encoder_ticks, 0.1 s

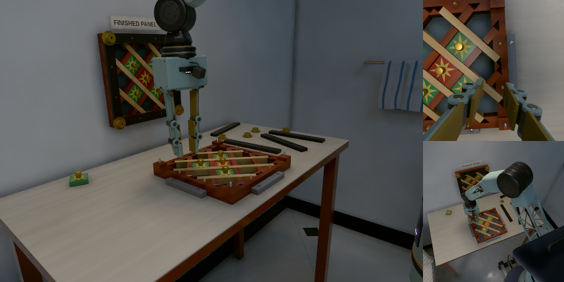R joints -28 34 108 0 39 40, 671 335 107, -1 -1 -100, 21 98 -1, 39. Torso joints 23. Base. Camera 91 876 359, 64 -71 -29, -75 -66 -3
1733,2434,3271,2044,2497,2503,39,23,0,0,2048

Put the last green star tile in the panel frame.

1723,2471,3190,2048,2529,2484,39,23,0,0,2048
